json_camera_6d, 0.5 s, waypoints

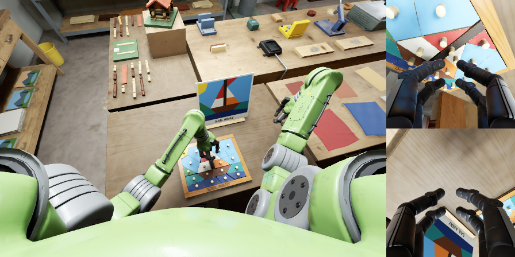R 423 -48 710, -3 43 90, -42 81 -40, 17, tips 18 -16 147, 18 17 147, -18 17 146, -18 -17 147. L 94 123 726, 36 60 71, 49 -77 40, 18, tips 18 17 146, 18 -17 147, -18 -17 146, -18 17 147. Base. Head 0 62. Camera 780, 0 -47 -88
{"right": {"position": [0.423, -0.048, 0.710], "rotation": [0.907, 0.392, -0.157, -0.421, 0.812, -0.405], "gripper": 0.017, "thumb": [0.018, -0.016, 0.147], "index": [0.018, 0.017, 0.147], "middle": [-0.018, 0.017, 0.146], "ring": [-0.018, -0.017, 0.147]}, "left": {"position": [0.094, 0.123, 0.726], "rotation": [-0.793, -0.207, 0.572, 0.492, -0.771, 0.404], "gripper": 0.018, "thumb": [0.018, 0.017, 0.146], "index": [0.018, -0.017, 0.147], "middle": [-0.018, -0.017, 0.146], "ring": [-0.018, 0.017, 0.147]}, "base": [0.000, 0.000, 0.000], "head": [0.005, 1.082]}

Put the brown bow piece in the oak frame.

{"right": {"position": [0.327, -0.154, 0.691], "rotation": [0.971, 0.240, -0.014, -0.224, 0.880, -0.420], "gripper": 0.019, "thumb": [0.018, -0.018, 0.147], "index": [0.018, 0.018, 0.146], "middle": [-0.018, 0.018, 0.146], "ring": [-0.018, -0.018, 0.146]}, "left": {"position": [-0.005, 0.032, 0.769], "rotation": [-0.937, 0.075, 0.341, 0.100, -0.878, 0.467], "gripper": 0.017, "thumb": [0.018, 0.017, 0.146], "index": [0.018, -0.016, 0.146], "middle": [-0.018, -0.016, 0.147], "ring": [-0.018, 0.016, 0.147]}, "base": [0.000, 0.000, 0.000], "head": [0.007, 1.079]}
